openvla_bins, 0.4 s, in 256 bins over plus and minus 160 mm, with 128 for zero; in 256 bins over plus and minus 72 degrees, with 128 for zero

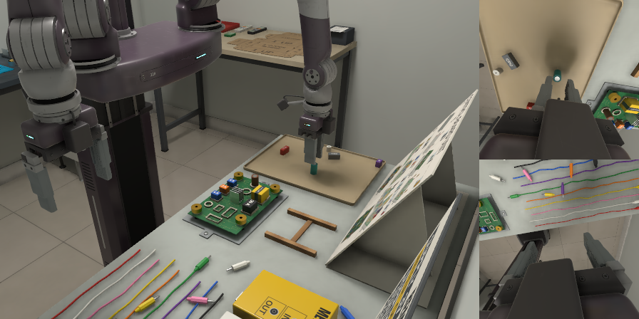R -256 41 669, 2 86 50, -57 43 -71, 94. L 193 -10 1110, 2 87 49, -57 41 -71, 28. Base. Camera 606, -2 -87 -50

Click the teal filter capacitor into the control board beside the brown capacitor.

128 128 128 128 128 128 255 131 129 130 128 128 128 77 128 128 128
